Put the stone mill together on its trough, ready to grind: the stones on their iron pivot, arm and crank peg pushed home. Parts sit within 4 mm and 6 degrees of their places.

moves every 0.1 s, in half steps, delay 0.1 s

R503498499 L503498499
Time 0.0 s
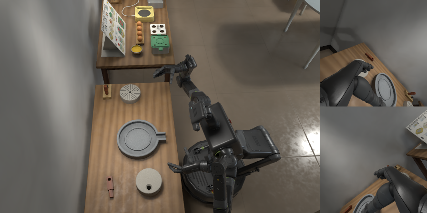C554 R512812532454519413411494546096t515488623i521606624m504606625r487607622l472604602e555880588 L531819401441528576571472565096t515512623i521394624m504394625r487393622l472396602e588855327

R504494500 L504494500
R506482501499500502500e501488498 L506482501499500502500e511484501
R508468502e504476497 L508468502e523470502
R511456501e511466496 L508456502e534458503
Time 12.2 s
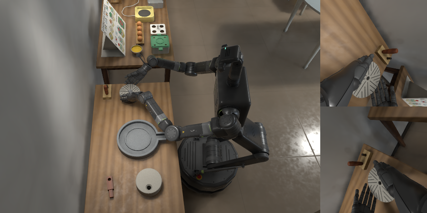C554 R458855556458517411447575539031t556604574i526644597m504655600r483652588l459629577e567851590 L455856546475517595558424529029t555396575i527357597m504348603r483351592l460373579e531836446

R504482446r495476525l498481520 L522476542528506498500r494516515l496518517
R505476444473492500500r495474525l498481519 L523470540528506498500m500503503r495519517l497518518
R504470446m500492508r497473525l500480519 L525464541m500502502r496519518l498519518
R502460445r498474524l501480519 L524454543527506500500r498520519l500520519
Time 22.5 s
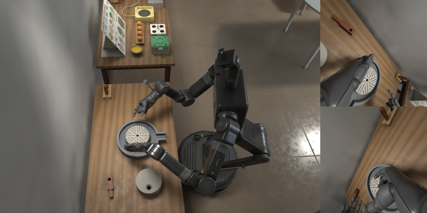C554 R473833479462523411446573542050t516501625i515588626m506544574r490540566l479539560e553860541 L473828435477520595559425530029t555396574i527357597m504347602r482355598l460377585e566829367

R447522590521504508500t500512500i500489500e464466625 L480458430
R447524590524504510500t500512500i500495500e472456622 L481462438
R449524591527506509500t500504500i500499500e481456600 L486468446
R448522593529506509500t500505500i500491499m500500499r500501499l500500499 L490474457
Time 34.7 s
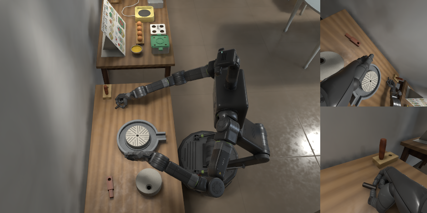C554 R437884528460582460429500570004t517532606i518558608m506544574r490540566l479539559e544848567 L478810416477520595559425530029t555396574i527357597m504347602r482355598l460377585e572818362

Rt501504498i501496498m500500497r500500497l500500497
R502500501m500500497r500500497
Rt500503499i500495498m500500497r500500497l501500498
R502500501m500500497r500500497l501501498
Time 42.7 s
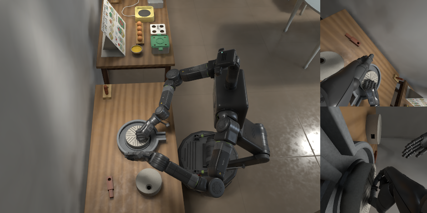C554 R472864458421561508485494401005t517532606i518559608m507544565r490541559l478540553e533833554 L478810416477520595559425530029t555396574i527357597m504347602r482355598l460377585e572818361

R511482501t500493501i499508499m500499504r500500502l501500502
R522466500t500496500m500500506r500499504e492482503
R529454501m500500506r500499504
R531450500m500500504r500499505l500500502
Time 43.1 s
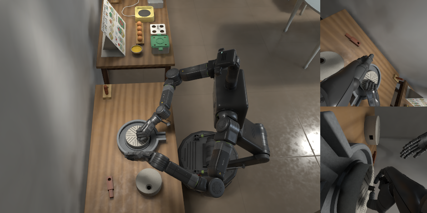C554 R474860458421561508485493401014t517526607i517567607m507544569r490541561l478540555e533831554 L478810416477520595559425530029t555396574i527357597m504347602r482355598l460377585e572818361

R530452499m500500503r500500502
R525456499r500500502l500500502
R522464500l500500502
R519470498r500500501
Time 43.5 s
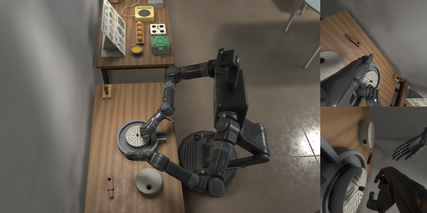C554 R480850457421561508485493401015t517526606i517568607m507544574r490540565l478540557e531827555 L478810416477520595559425530029t555396574i527357597m504347602r482355598l460377585e572819361

R513480500
Rl501499501
hold
hold
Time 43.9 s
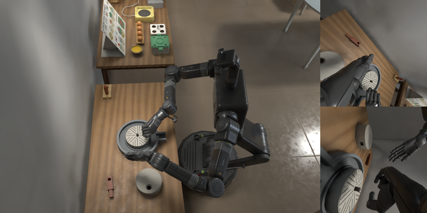C554 R482847457421561508485493401015t517526606i517568607m507544574r490540566l479539559e531826554 L478810416477520595559425530029t555396574i527357597m504347602r482355598l460377585e572819361

B500500501
B500498507
B499496516
B499493527
B498490537
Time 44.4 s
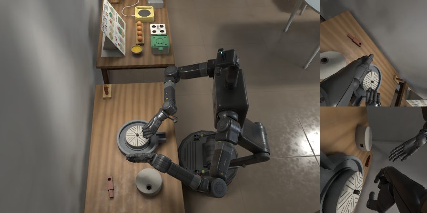C554 R484847453421561505489493401015t517526606i517568607m507544574r490540566l479539559e528826552 L481811412473520594558425532029t555396574i527357597m504347602r482355598l460377585e578819361

B498487547
B498486554
B498484562
B498482568
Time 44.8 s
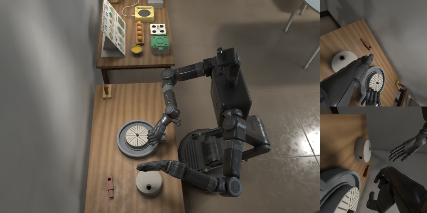C554 R493847438421561492505493400015t517526606i517568607m507544574r490540566l479539559e521826544 L497810398458520589552425541029t555396574i527357597m504347602r482355598l460377585e601818363

B498481573
B498480578
B497479581
B497478582
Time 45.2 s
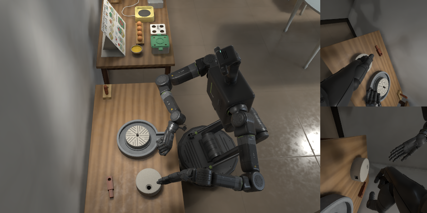C554 R510847420425561474528493404015t517526606i517568607m507544574r490540566l479539559e513826530 L523811382439520577541425552029t555396574i527357597m504347602r482355597l460377585e632819372

B498479580
B498479579
B498480577
B498481573
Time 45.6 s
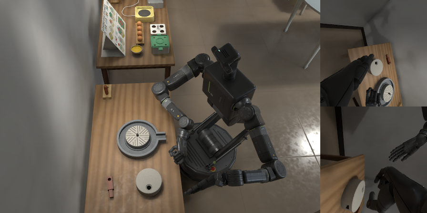C554 R531847407433561457549493413015t517526606i517568607m507544574r490540566l479539559e508826513 L553810372423520560528425560029t555396574i527357597m504347602r482355598l460377585e661819388

B498483567
B497484560
B498486552
B498488544
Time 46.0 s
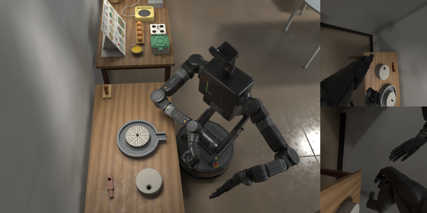C554 R549847400442561446564493424015t517526606i517568607m507544574r490540566l479539559e507826500 L577810370413520545516425564029t555396574i527357597m504347602r482355598l460377585e680819405

B499491535
B499494524
B499497514
hold
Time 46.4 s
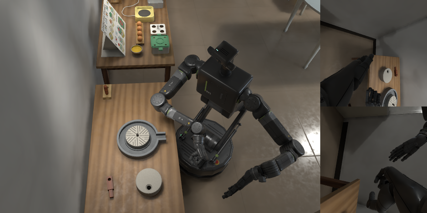C554 R557847398447561441570493429015t517526606i517568607m507544574r490540566l479539559e508826495 L587810370410520538511425565029t555396574i527357597m504347602r482355598l460377585e687819414

hold
hold
hold
hold
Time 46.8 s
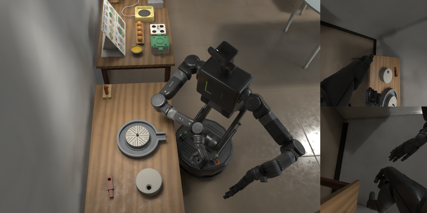C554 R557847398447561441570493429015t517526606i517568607m507544574r490540566l479539559e508826495 L587810370410520538511425565029t555396574i527357597m504347602r482355598l460377585e688819414

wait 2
Rt502501501i500501502
Rt520512503i499515508m499500512r500499504l500500501
Rt541529498i500538509m498520541r499505528l500499512
Rt545546485i503558497m497570547r495541552l494514536
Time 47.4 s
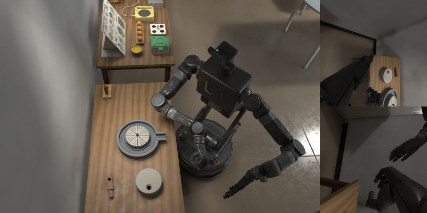C554 R557847398447561441570493429013t530532610i516578614m506543583r490539569l479539560e508826495 L587810370410520538511425565029t555396574i527357597m504347602r482355598l460377585e688819414

Rt526555471i508553485m499601515r493594533l484556540
Rt497551468i509533481m500580488r494595499l480580511
Rt489531479i507513489r498553482l487561490
Rt493513490i503506494m500510491l496529483
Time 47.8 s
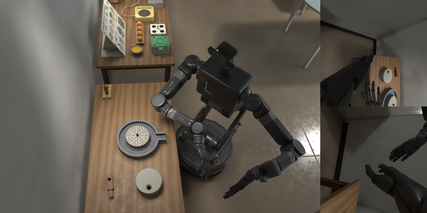C554 R557847398447561441570493429031t564596578i525640601m504645611r483634607l460606598e508826495 L587810370410520538511425565029t555396574i527357597m504347602r482355598l460377585e688819414

Rt494505498m500506493r500506494l501509492
Rt496502500r499507494l501504496
R496498503499502497500r500504496
R492498503500506491500r500501499e500498500
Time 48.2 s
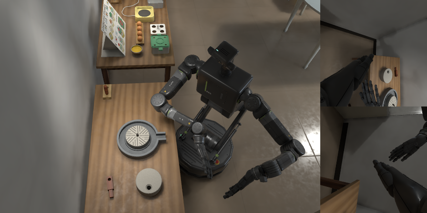C554 R557847398447561441570493429029t556604574i527644597m504653602r482645598l460622586e507826495 L587810370410520538511425565029t555396574i527357597m504347602r482355598l460377585e688819414

R486500502503510484500
R478500500503516475500e494494504
R471502499505522467500e491492505
R467500500506526461500e488492507
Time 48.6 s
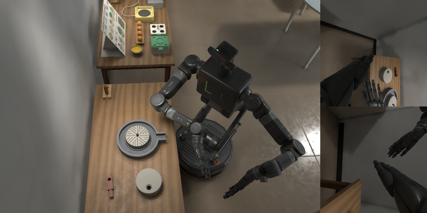C554 R554848398451570447562485423029t556604574i527644597m504653602r482645598l460623586e506825496 L587810370410520538511425565029t555396574i527357597m504347602r482355598l460377585e688818414

R462498500505532453500e487492509
R458496500504538446500e484492510
R454492498504540442500e482490514
R450490498503544439500e481490515
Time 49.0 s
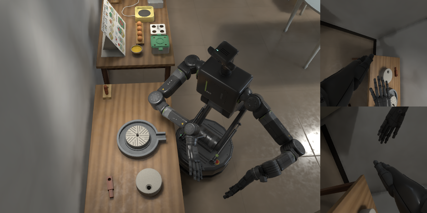C554 R546849398468586460533471410029t556604574i527644597m504653602r482645598l460623586e502823499 L587811370410520538511425565029t555396574i527357597m504347602r482355598l460377585e688819414

R445484498501550434500e481488517
R444482497501552429500e481490517
R438476494498554426500e480488519
R436472495497556423500e479486521
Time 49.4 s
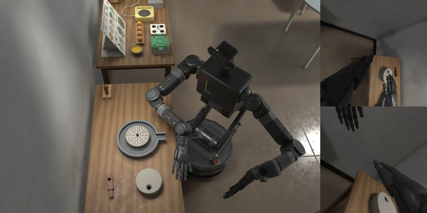C554 R536846397501594467483468407029t556604574i527644597m504653602r482645598l460623585e498821503 L587810370410520538511425565029t555396574i527357597m504347602r482355598l460377585e688818414

R432468498497560423500e479486521
R431464500496558425500e479488521
R428462498495558424500e481488522
R425460499492558425500e481486522
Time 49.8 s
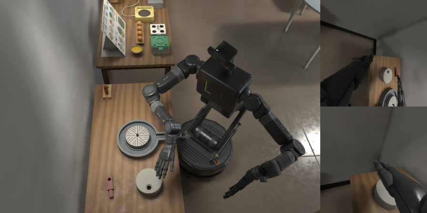C554 R523839395535583456433490427029t556604574i527644597m504653602r482645598l460623585e493818508 L587811370410520538511425565029t555396574i527357597m504347602r482355598l460377585e688819414

R425458504491558427500e482486523
R426460506491556431500e483488521
R428460507492552434500e486488520
R431464509492548438500e487490518
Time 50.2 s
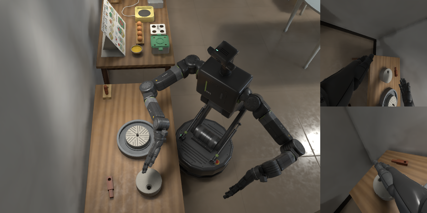C554 R507830395549555433413528460029t556604574i527644597m504653602r482645598l460623585e489816513 L587810370410520538511425565029t555396574i527357597m504347602r482355598l460377585e688819414

R437466511491542445500e489492519
R438470512491540449500e489492517
R449474513492534456500e491492514
R456478512493528463500e493492510
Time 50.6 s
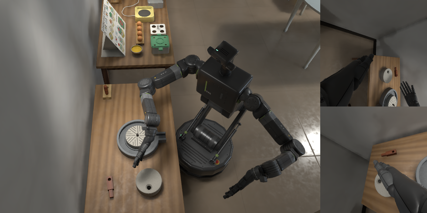C554 R494823396543532415422560483029t556604574i527644597m504653602r482645598l460623585e487814517 L587810370410520538511425565029t555396574i527357597m504347602r482355598l460377585e688818414

R466482510495522473500e494494508
R474484507496516480500e497496505
R483490507497510488500e498498504
hold
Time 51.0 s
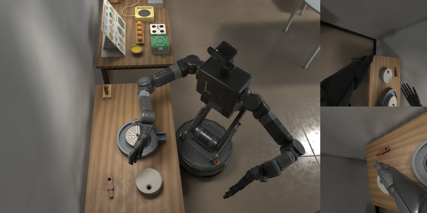C554 R487819397535521409433574491029t556604574i527644597m504653602r482645598l460623585e486813519 L587810370410520538511425565029t555396574i527357597m504347602r482355598l460377585e688818414

R498500504499502497500
hold
R501498503500500500500
hold
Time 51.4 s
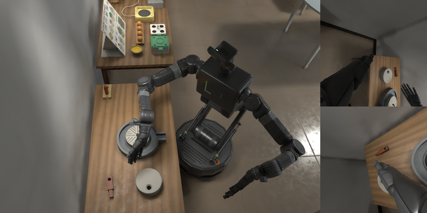C554 R486819397534520408434575492029t556604574i527644597m504653602r482645598l460623585e486813519 L587810370410520538511425565029t555396574i527357597m504347602r482355598l460377585e688818414

L482502505
L456512508500502500500
R500518504500502500500 L429522508500504500500
R500550504 L412526508500504500500
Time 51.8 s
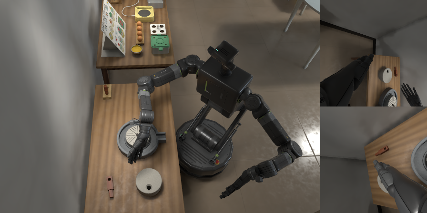C554 R486820398534520408434575492029t556604574i527644597m504653602r482645598l460623585e486814519 L579813371410520540512425565029t555396574i527357597m504347602r482355597l460377585e681822411

R500570504500502500500 L402528510500506500500
R501566503499502502500 L397528510500508500500
R503556504e504524506 L395528511500508500500
R503546504 L392528512500508500500
